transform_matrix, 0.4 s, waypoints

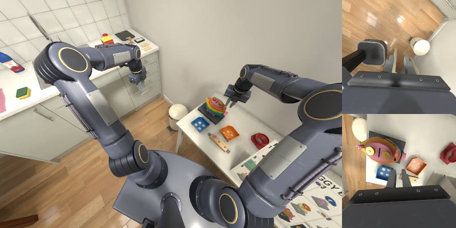R 538 -144 210, 0 0 -100, -13 -99 0, 15. L 469 401 219, 0 0 -100, 100 0 0, 29. Base. Camera 37 27 749, 49 20 -85, 37 -93 0
right matrix: 0.991 -0.132 0.004 0.538 -0.132 -0.991 -0.002 -0.144 0.005 0.002 -1.000 0.210; gripper: 0.015
left matrix: 0.000 1.000 -0.003 0.469 1.000 0.000 -0.002 0.401 -0.002 -0.003 -1.000 0.219; gripper: 0.029
base: 0.000 0.000 0.000

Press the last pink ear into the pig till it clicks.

right matrix: 0.929 0.369 0.004 0.480 0.369 -0.929 0.002 -0.142 0.004 0.000 -1.000 0.160
